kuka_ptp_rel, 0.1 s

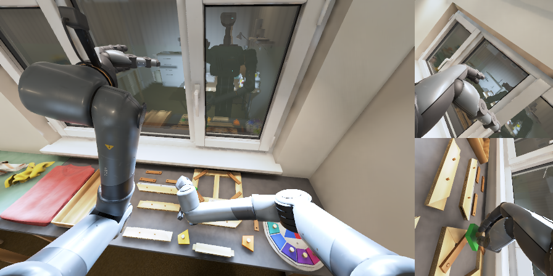R joints 51 17 -92 81 -2 -60 48, 542 100 97, 45 -35 -82, 62 78 1, 7, tips 16 33 123, 24 56 125, 6 57 124, -14 43 57. L joints 40 16 -9 138 -12 -91 105, 544 185 704, 85 -52 -7, -52 -85 -10, 96, tips 17 13 122, 29 -106 123, 6 -107 125, -18 -107 121. Torso joints 744. Base. Camera 136 2 770, 78 0 -63, 1 -100 0

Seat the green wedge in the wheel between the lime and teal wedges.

R: PTP_REL {A1 -0.44, A2 4.24, A3 -0.33, A4 3.95, A5 -1.48, A6 2.46, A7 -0.99}
R: GRIP(0.0)
L: PTP_REL {A1 -0.09, A2 0.01, A3 0.17, A4 0.04, A5 0.12, A6 0.07, A7 -0.06}
